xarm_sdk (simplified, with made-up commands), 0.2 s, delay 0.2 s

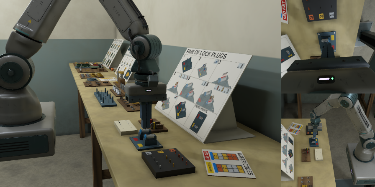R 433 -200 67, 1 1 -100, -100 -1 -1, 0. Camera 205 -948 331, 27 94 -22, 96 -27 0
arm.set_servo_cartesian([433.1, -200.1, 66.6, -179.7, 0.3, -89.6])
arm.set_gripper_position(3)

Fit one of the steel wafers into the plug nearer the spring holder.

arm.set_servo_cartesian([438.7, -168.0, 59.3, -179.7, 0.5, -89.5])
